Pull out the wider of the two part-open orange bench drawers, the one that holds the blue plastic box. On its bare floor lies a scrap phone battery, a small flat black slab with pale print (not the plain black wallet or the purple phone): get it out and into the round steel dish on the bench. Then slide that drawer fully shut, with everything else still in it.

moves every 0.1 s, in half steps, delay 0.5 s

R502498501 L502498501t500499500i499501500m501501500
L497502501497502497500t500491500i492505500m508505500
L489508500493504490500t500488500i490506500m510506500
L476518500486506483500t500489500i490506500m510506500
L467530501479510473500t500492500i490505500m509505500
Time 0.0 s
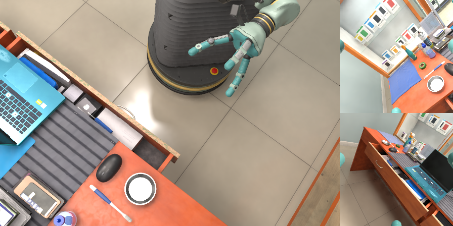C572 R461733514512512401401502488142t500418647i571541647m429541647e490781592 L548686338431514429433524570142t500582647i571459647m429459647e531662415

L458542501474514469500t500494500i490505500m510505500
L455550504470518465500t500495500i490505500m510505500
L454554506470520465500t500495500i491506500m510505500
L453558508468520462500t500493500i490506500m510506500
L453560508468520462500t500492500i490506500m510506500
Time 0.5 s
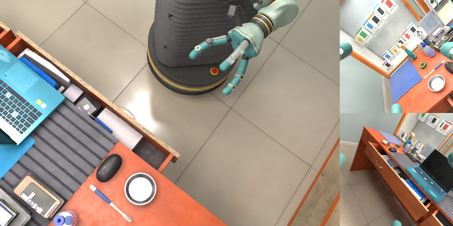C572 R461733514512512401401502488142t500418647i571541647m429541647e491781592 L546687338430515430436530570123t500570647i560465647m440465647e529663415

L453562508468520462500t500492500i490506500m510506500
L452562510469522460500t500492500i490506500m510506500
L452564510471522461500t500492500i490506500m510506500
L451564511471522461500t500491500i489506500m510506500
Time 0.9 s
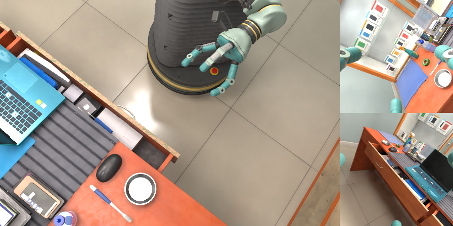C572 R461733514512512401401502488142t500418647i571541647m429541647e490781592 L538695339427517434449551569101t500563647i549472647m451471647e527664415

L451568511471522461500t500489500i489506500m511506500
L452570514471522461500t500488500i489506500m511506500e466526503
L452572514471524461500t500488500i495503500m505503500
L453574517474524460500t500487500i496502500m504503500
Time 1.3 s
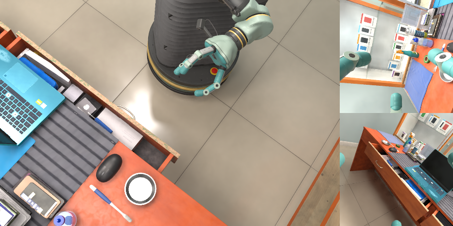C572 R461733514512512401401502488142t500418647i571541647m429541647e490781592 L531705340424522439469571563077t500553647i537479647m463478647e525666415

L455574518474524460500
L455576518474524460500t500492497i488507495m513508495
L457578518474526460500t500496500i499501500m501501500
L459582519476528461500t500492497i491505496m509505496
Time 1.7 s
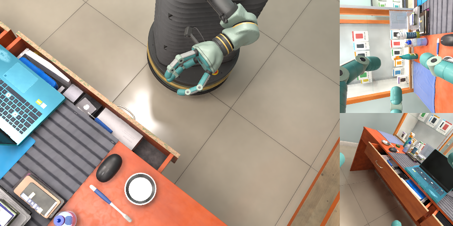C572 R461733514512512401401502488142t500418647i571541647m429541647e490781592 L523716342422529444493584553050t500540647i525485647m475485647e520669415

L461582520475528463500t500486495i487508493m513507493
L463584519477530464500t500500501i504498501m496497501
L465586520476530465500
L467586521476532465500e462552497
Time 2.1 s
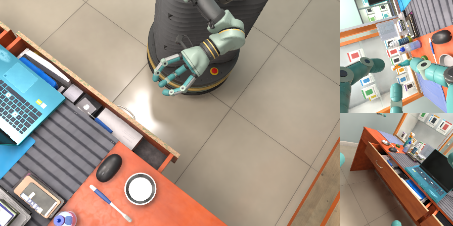C572 R461733514512512401401502488142t500418647i571541647m429541647e490781592 L515728344423537449517590540031t500528646i519489645m481489645e514675415

L470586519475534467500m494497502
L471586520475536467500
L474586519477536468500
L477584518476536470500
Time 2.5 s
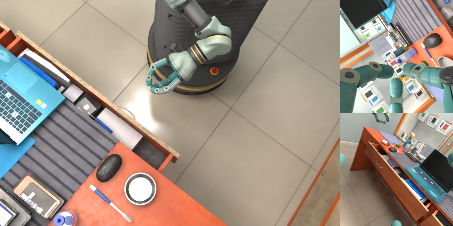C572 R461733514512512401401502488142t500418647i571541647m429541647e490781592 L509742347424547455540588523018t500520644i514492643m487492643e507683415

L479584517475538472500
L482582516475538472500
L482580516474538474500
L483578514474538474500
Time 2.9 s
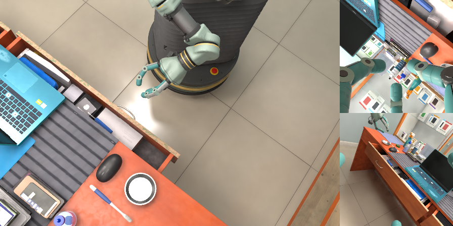C572 R461733514512512401401502488142t500418647i571541647m429541647e491781592 L504755351425555462558581503035t500526647i522487646m478487646e502690413

L483576514474540475500e473560501
L485576513474540475500e475560502
L486574511473540477500
L487572510473540477500
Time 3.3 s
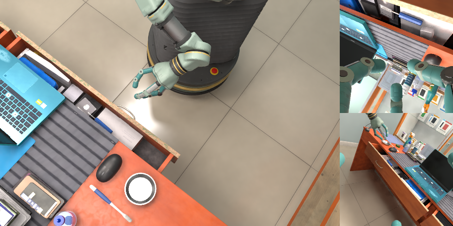C572 R461733514512512401401502488142t500418647i571541647m429541647e491781592 L500769353428562469568570480035t500526647i522487646m478487646e497699412

L487570510473540477500
L485568509473540477500
L487568510472540479500
L487568510472538479500
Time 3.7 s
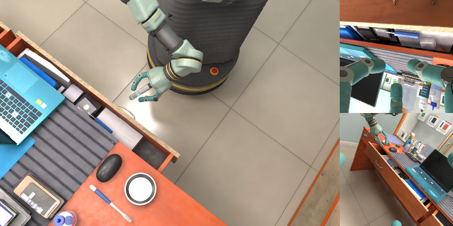C572 R461733514512512401401502488142t500418647i571541647m429541647e491781592 L497781356430567475570556456035t500526647i522487646m478487646e494708412

L487566510469538480500
L488564508469538480500
L489562506469540480500e485572529
Re497502497 L489560504470540483500e490566524
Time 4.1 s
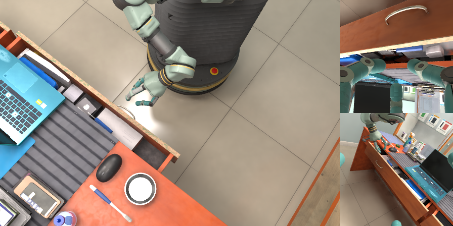C572 R461733514512512401401502488142t500418647i571541647m429541647e491781592 L495793357434572479564540435035t500526647i522487646m478487646e490718413

L492554503473538486500
L497546503476534490500
L500534500482530492500
L503522499487522494500
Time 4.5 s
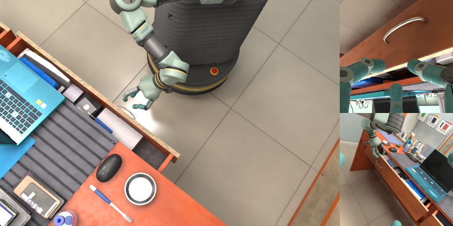C572 R461733514512512401401502488142t500418647i571541647m429541647e491781592 L493803358438576481552522418035t500526647i522487646m478487646e487730417

hold
hold
hold
hold
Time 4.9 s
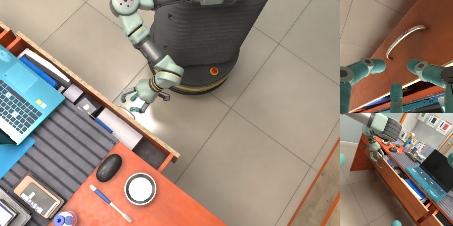C572 R461733514512512401401502488142t500418647i571541647m429541647e490781592 L491812359441578482536506407035t500526647i522487646m478487646e487738419

hold
hold
L504496500
L504494500
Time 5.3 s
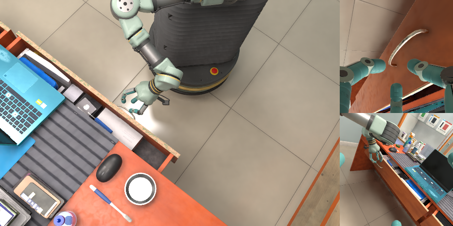C572 R461733514512512401401502488142t500418647i571541647m429541647e490782592 L491814359441579483529501404035t500526647i522487646m478487646e487740418

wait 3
L502500501
L496512498499500502500
L492526494
L488536493
L489538491
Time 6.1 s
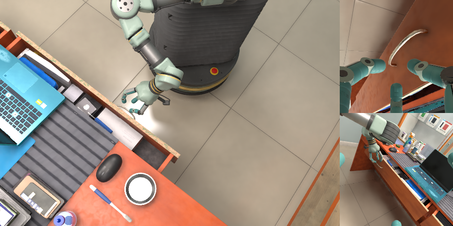C572 R461733514512512401401502488142t500418647i571541647m429541647e490782592 L492814358441579483529501404035t500526647i522487646m478487646e487739418

L489536491
L491534490t500495500i497502500m503502500
L493532490t500494500i496502500m504502500
L495528491m504502500
L499520493t500494500i496502500m504502500
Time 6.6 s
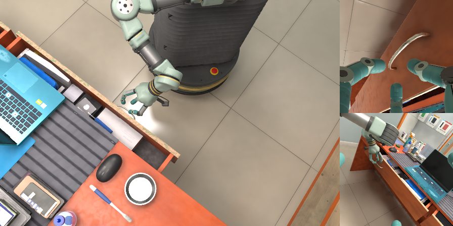C572 R461733514512512401401502488142t500418647i571541647m429541647e490782592 L490818358440578483529501404035t500526647i522487646m478487646e487744418

L500510496t500494500i496502500m504502500
Lt500494500m504502500
Lt500494500i496502500m499500500
L502498501t500494500i496502500m499499500
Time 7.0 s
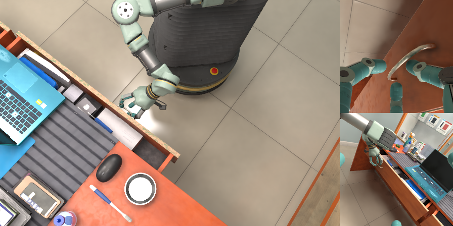C572 R461733514512512401401502488142t500418647i571541647m429541647e490782592 L489824356440578483529501404027t500521647i519489646m481489646e488749418

Lt500494500
Lt500494499i496502500
L503498503t500493499i496502500
L509498510t500498499i496502500
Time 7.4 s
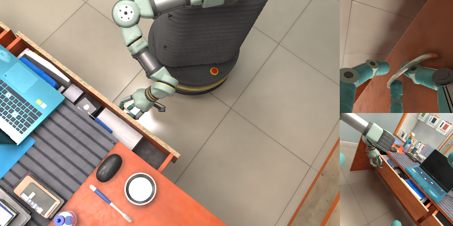C572 R461733514512512401401502488142t500418647i571541647m429541647e490782592 L488826355440578483529501404018t500514647i515491646m483491647e488751418

L517498521i496503500e497494507
L528498536501500498500i496503500
L539498550503500497500i496503500
L554500567504500495500i496503500
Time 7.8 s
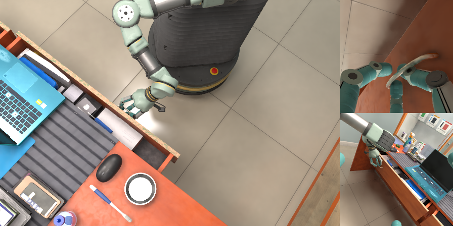C572 R461733514512512401401502488142t500418647i571541647m429541647e490782592 L488826355440578483529501404013t500509647i512493646m482490647e488751418

L562500577506498496500t500488494i492504495m510504496
L569500587507498494500t500481490i484509488m518510490
L574498591t500475485i478512481m525513485e496494514
L573498593507500494500t500478487i478513481m520509488
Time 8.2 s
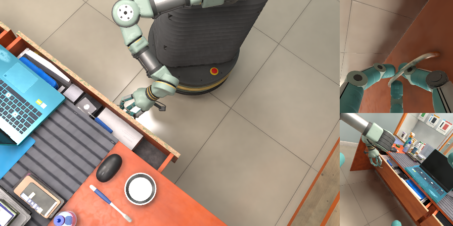C572 R461733513512512401401502488142t500418647i571541647m429541647e490781592 L490825358440578483528501404012t500513649i507496647m481490647e487750419

L569494591506500496500i477515480m513501494
L562492582506500496500i479516482m511499496
L554492572i480516482
L544494559505500498500i480517482m512498496
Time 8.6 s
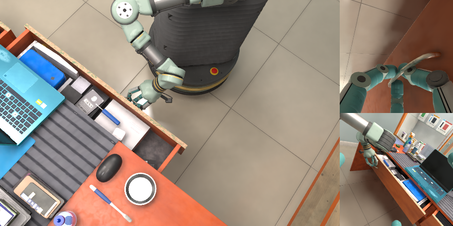C572 R461733513512512402401502488142t500418647i571541647m429541647e490781592 L498826368442580484529503404003t500509647i505496646m487496643e487750422

L533494545
L524494530i480518481m513497495
Lt500482489
Li480519481m513496496
